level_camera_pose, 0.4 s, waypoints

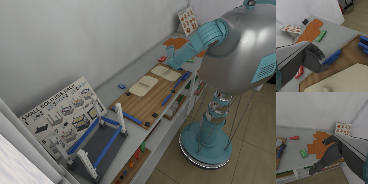R 651 481 1331, -39 92 -10, -30 -2 96, 96, tips 15 -12 123, 21 106 124, 4 106 125. L 305 790 1272, 0 100 0, -59 0 -81, 29, tips 15 -25 124, 21 -68 125, 4 -69 125. Base. Camera 835, -4 65 76, 100 6 0
R663620583461592490470498596096t500500500i500500500m500500500 L576698568500600500441500419029t500500500i500500500m500500500 B500500500

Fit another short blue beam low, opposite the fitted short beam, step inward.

L576702568500600500441500419029 B500501500
